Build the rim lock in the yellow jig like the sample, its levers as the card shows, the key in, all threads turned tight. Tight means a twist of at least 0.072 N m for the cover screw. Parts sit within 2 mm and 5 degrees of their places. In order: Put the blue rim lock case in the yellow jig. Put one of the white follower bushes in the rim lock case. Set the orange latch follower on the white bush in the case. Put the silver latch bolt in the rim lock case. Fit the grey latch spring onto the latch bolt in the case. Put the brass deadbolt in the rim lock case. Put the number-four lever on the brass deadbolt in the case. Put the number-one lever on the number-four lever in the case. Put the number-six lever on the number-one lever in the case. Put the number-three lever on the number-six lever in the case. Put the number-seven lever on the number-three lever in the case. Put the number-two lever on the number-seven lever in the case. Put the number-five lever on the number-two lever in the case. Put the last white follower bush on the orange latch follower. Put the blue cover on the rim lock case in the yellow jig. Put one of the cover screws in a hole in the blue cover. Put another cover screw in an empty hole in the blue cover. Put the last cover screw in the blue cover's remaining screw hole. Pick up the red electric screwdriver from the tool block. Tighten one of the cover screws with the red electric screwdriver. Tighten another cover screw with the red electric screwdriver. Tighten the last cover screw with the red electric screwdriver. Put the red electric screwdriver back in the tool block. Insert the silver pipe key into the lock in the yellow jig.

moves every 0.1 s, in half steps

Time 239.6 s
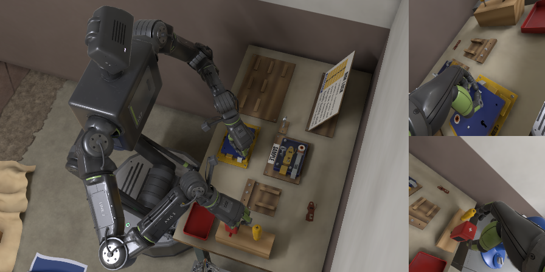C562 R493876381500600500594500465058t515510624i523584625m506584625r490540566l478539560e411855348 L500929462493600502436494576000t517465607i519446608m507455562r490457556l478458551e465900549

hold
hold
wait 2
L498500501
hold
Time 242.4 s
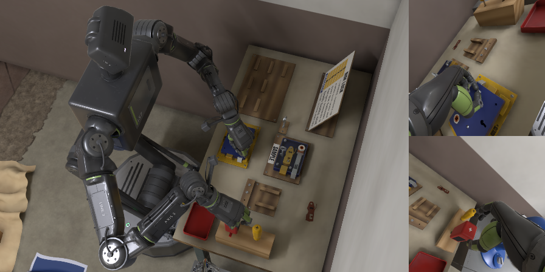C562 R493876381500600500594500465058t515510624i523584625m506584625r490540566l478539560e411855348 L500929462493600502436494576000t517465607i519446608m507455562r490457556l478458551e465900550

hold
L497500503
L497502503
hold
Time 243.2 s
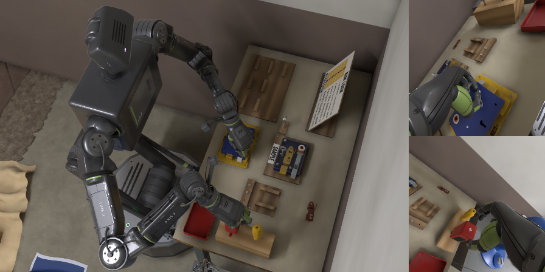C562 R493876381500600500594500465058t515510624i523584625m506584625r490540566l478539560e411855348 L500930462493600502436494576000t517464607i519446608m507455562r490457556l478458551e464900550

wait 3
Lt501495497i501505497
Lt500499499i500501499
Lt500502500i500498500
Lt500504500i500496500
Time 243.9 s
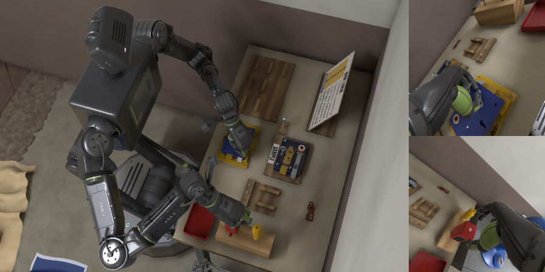C562 R493876381500600500594500465058t515510624i523584625m506584625r490540566l478539560e411855348 L500930462493600502436494576000t517465606i519446608m507455562r490457556l478458551e464900550

Lt500507500i499491500m500500501r500501501l500500501
Lt500507502i498490500m500501505r500502503l501502503
Lt501504500i499492500m500502507r500504505l501502505
Lm500502508r500502506l500501503
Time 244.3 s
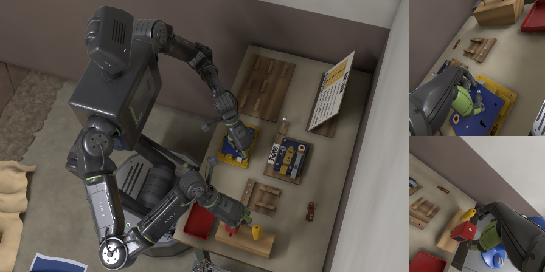C562 R493876381500600500594500465058t515510624i523584625m506584625r490540566l478539560e411855348 L500930462493600502436494576011t517472607i518436608m507456567r490459559l479460554e464900550

L498494501i500499500m500500506l500500502
L499480498m500499505l500500502
L502468487500502500500r500500502
L507470462500506497500r500500502
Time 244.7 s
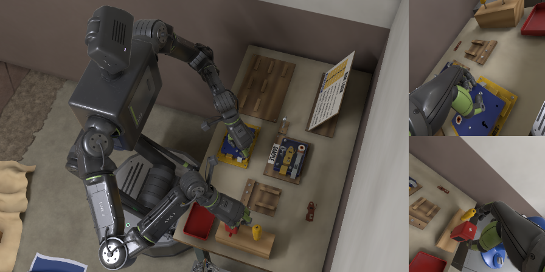C562 R493876381500600500594500465058t515510624i523584625m506584625r490540566l478539560e411855348 L500926461493600502436494577012t518472606i518434608m507456574r490460563l478460557e466900548

L510482438500508497500r500500502l500500502
L512492420499510496500r500500502
L512500410500510494500
L512508410500512494500
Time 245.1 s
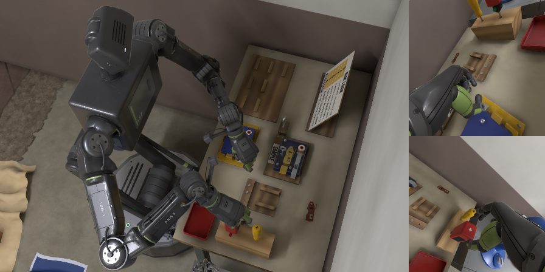C562 R493876380500600500594500465058t515510624i523584625m506584625r490540566l478539560e411855348 L504924444496600503441496581012t518472606i518434608m507456574r490460566l478460559e472900532

L513516414498512494500l501501501
L511522427498510494500
L508524440499508496500
L506520458497506497500
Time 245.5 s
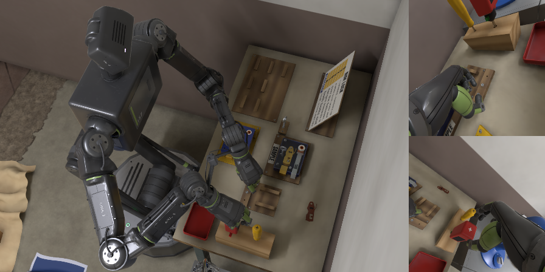C562 R493876380500600500594500465058t515510624i523584625m506584625r490540566l478539560e411855348 L507929427500600503448497585012t518472606i518434608m507456574r490460566l479461559e474898517

L503514473
L502506490
hold
hold
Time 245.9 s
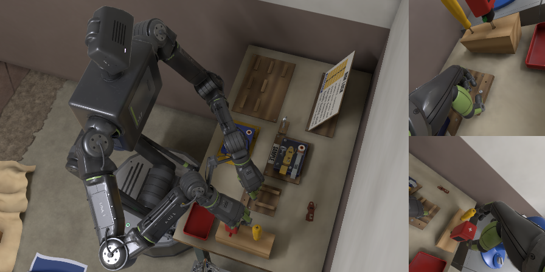C562 R493876380500600500594500465058t515510624i523584625m506584625r490540566l478539560e411855348 L508931423500600502449498586012t518472606i518434608m507456574r490460566l479461559e474898515

hold
L500506500500500497500
L500516497
L500518497
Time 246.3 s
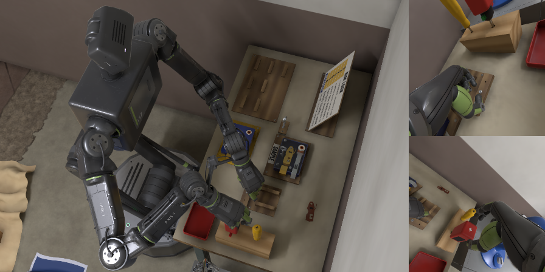C562 R493876381500600500594500465058t515510624i523584625m506584625r490540566l478539560e411855348 L508933423502600502449499586012t518472606i518434608m507456574r490460566l479461559e474898514

L500514500
L498506501
hold
L498498504
hold
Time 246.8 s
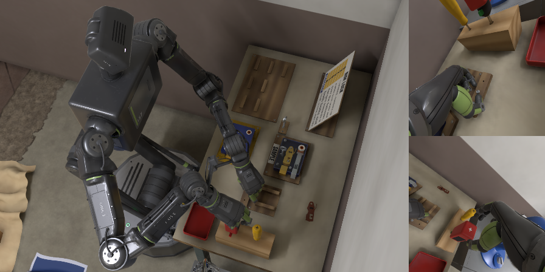C562 R493876380500600500594500465058t515510624i523584625m506584625r490540566l478539560e411855348 L508935423501600502449499586012t518472606i518434608m507456574r490460566l479461559e473898514

L500498503t500495500i500505500
hold
Li501505500
Lt500498500i501505500
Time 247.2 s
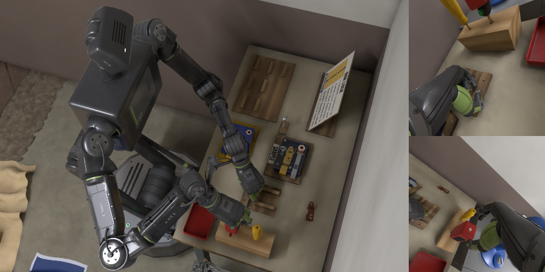C562 R493876380500600500594500465058t515510624i523584625m506584625r490540566l478539560e411855348 L508935423501600502449499586005t518467607i518439608m507456574r490460566l479461559e473898514

Li501505500
Lt500498500i500505500
Lt500497500i500505500
Lt500497500i500505500
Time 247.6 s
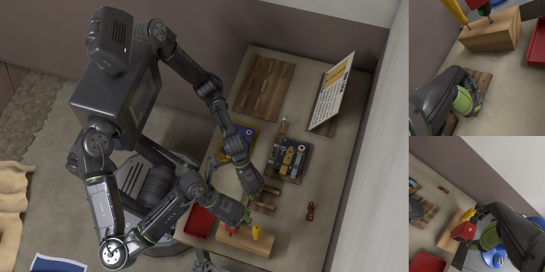C562 R493876380500600500594500465058t515510624i523584625m506584625r490540566l478539560e411855348 L508935422501600502449499586000t518465607i519445608m507456574r490460566l479461559e473898514

Lt500497500i501504500
Lt500500499i500502499
Lt501497497i501504497m500500498r500499498l500500498
Lm500500497r500500497
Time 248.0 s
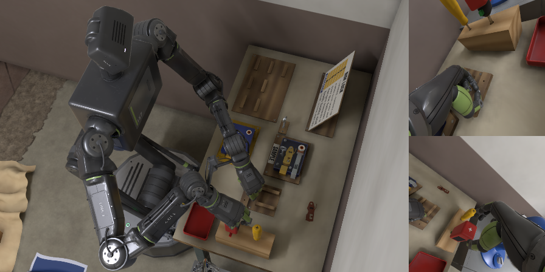C562 R493876380500600500594500465058t515510624i523584625m506584625r490540566l478539560e411855348 L508935422502600502449499586000t518465607i519447608m507456573r490460565l479461559e473898514

Lt501494497i501505497m500500497l500500497
Lm500500497r500500497
Lt500493497i501506497m500500497r500500497l501499498
Lt500492497m500500497r500500497l501499498
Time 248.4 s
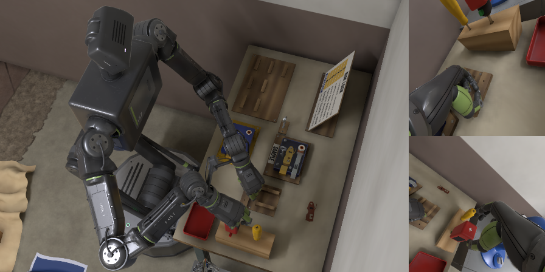C562 R493876380500600500594500465058t515510624i523584625m506584625r490540566l478539560e411855348 L508935422501600502449499586000t517465607i519447608m507456569r490460561l479461556e473898514

Lt501491496i502507496m500500497r500500497l501499498
hold
L498490501i501508495m500500497r500499497l500500498
L498480501500502500500
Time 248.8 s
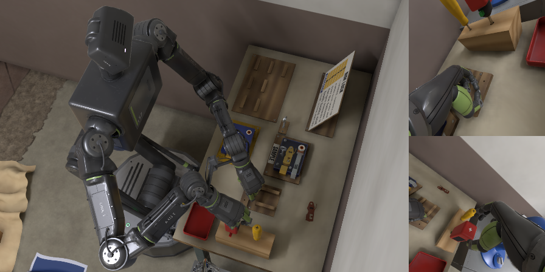C562 R493876380500600500594500465058t515510624i523584625m506584625r490540566l478539560e411855348 L508934422501600502449499586000t517465607i519446608m507456566r490459558l479460553e473898514

L500470503m500500497l500499498
L498468507498500501500
L491468526500500503500t501491495m500499498r499499499
L482466550501500504500
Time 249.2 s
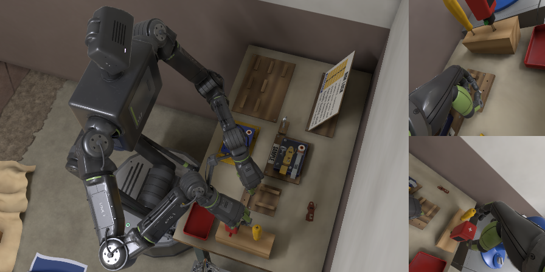C562 R493876380500600500594500465058t515510624i523584625m506584625r490540566l478539560e411855348 L507928426500600502450498586000t517465607i519447608m507455563r490459557l479459552e475897516

L471466573501500507500l500499499
L463468588501500507500r500499499
L461474598502500509500
L459484599502500509500
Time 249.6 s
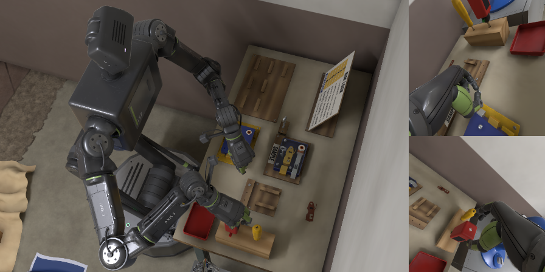C562 R493876381500600500594500465058t515510624i523584625m506584625r490540566l478539560e411855348 L498922445495600503450495586000t517465607i519447608m507455563r490458556l478458551e473899531

L461496595502500509500
L464506590504500507500
L470512575504500507500
L476514555502500506500
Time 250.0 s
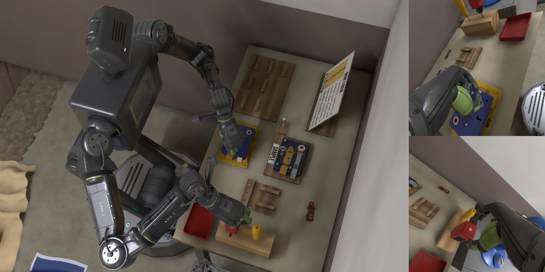C562 R493876381500600500594500465058t515510624i523584625m506584625r490540566l478539560e411855348 L491923463490599504450491586000t517465607i519447608m507455563r490458556l478458551e467899549

L486518533501500504500
L495520515
L497514505
hold
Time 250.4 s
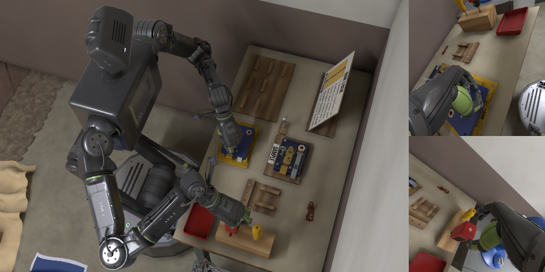C562 R493876381500600500594500465058t515510624i523584625m506584625r490540566l478539560e411855348 L489927466488599505450490586000t517465607i519447608m507455563r490458556l478458551e464898555

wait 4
L500498500
hold
L500498500
hold
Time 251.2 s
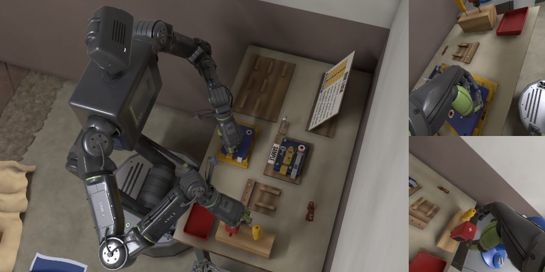C562 R493876381500600500594500465058t515510624i523584625m506584625r490540566l478539560e411855348 L489927465488599505450490586000t517465607i519447608m507455563r490458556l478458551e464898554

hold
L495500504503500492500
L494502505507502486500
hold
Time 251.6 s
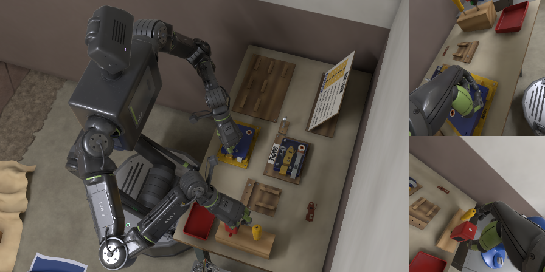C562 R493876381500600500594500465058t515510624i523584625m506584625r490540566l478539560e411855348 L489927466494600508450490586000t517465607i519447608m507455563r490458556l478458551e463899554

L498498501500500497500
hold
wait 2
L498500501
hold
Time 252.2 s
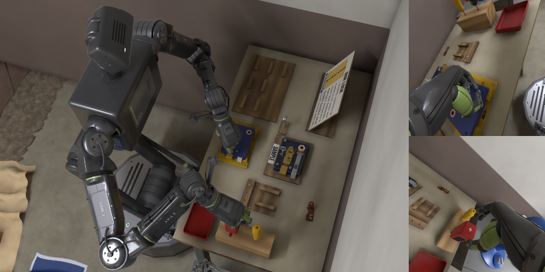C562 R493876381500600500594500465058t515510624i523584625m506584625r490540566l478539560e411855348 L489927466495600508450491586000t517465607i519447608m507455563r490458556l478458551e463899554

L497502503
L497502503
L498502501
L498502501
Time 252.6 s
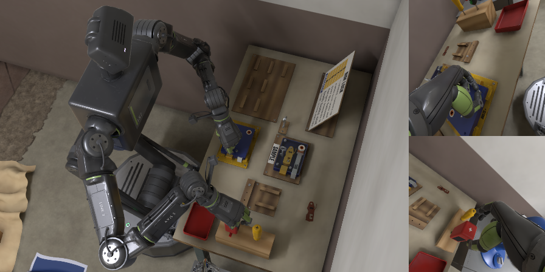C562 R493876381500600500594500465058t515510624i523584625m506584625r490540566l478539560e411855348 L489928466495600508450491586000t517465607i519447608m507455563r490458556l478458551e463899554

L498502501
hold
hold
L498500501
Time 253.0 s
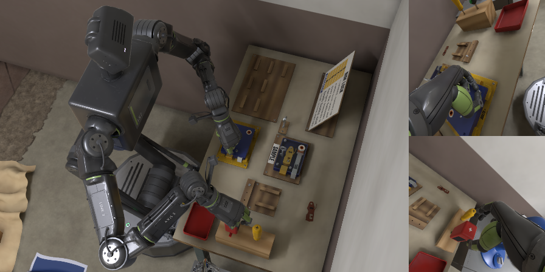C562 R493876381500600500594500465058t515510624i523584625m506584625r490540566l478539560e411855348 L489928466495600508450491586000t517465607i519447608m507455563r490458556l478458551e463899554

Lt502491494i502507496r500499500
L498502501
hold
L498498501
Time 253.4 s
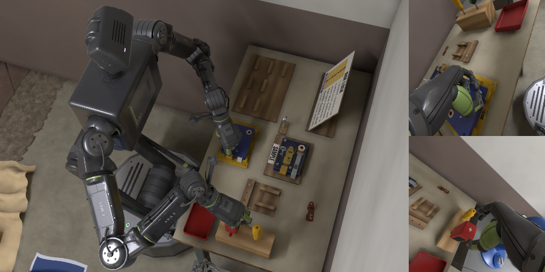C562 R493876381500600500594500465058t515510624i523584625m506584625r490540566l478539560e411855348 L489929466495600507450491586000t518464606i521446608m507455563r490457556l478458551e462899554

hold
hold
hold
Lt501492496i499509495
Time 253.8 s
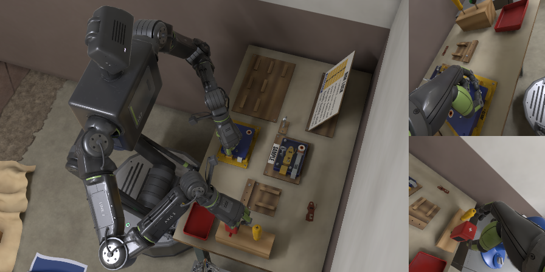C562 R493876381500600500594500465058t515510624i523584625m506584625r490540566l478539560e411855348 L489929466494600508450491586000t518464606i521446609m507455563r490457556l478458551e463899554

hold
hold
L500498503
L500496503
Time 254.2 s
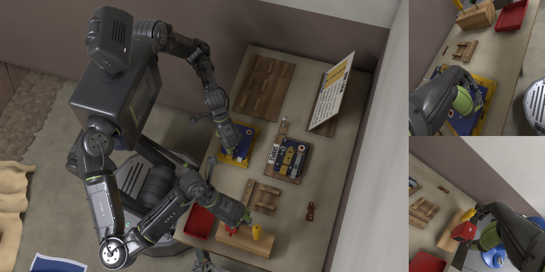C562 R493876381500600500594500465058t515510624i523584625m506584625r490540566l478539560e411855348 L489929466494600508450491586000t518465606i519446609m507455563r490457556l478458551e463899554

hold
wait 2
L498500501
hold
L498502501
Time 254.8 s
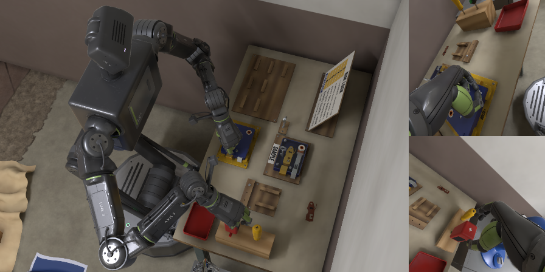C562 R493876381500600500594500465058t515510624i523584625m506584625r490540566l478539560e411855348 L489929466495600508450491586000t518465606i519446609m507455563r490457556l478458551e463899554

hold
L498498501
hold
hold
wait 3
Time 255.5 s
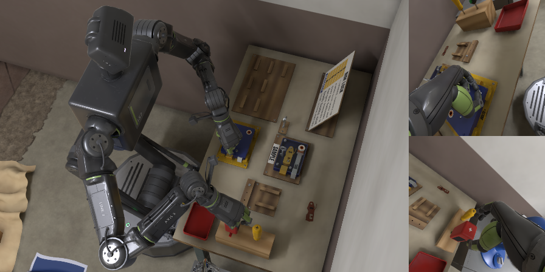C562 R493876381500600500594500465058t515510624i523584625m506584625r490540566l478539560e411855348 L489929466495600508450491586000t518465606i519446609m507455563r490457556l478458551e463899554

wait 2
L500496503
hold
L500498500
hold
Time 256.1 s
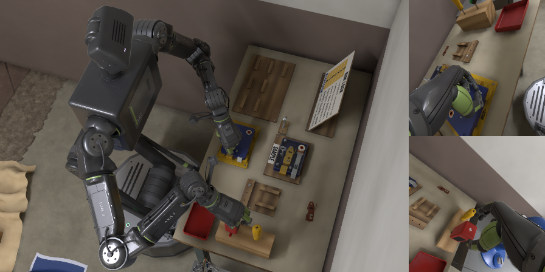C562 R493876381500600500594500465058t515510624i523584625m506584625r490540566l478539560e411855348 L489929466494600508450491586000t518465606i519446609m507455563r490457556l478458551e463899554

hold
L498500501
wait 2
L498500501
L498502501
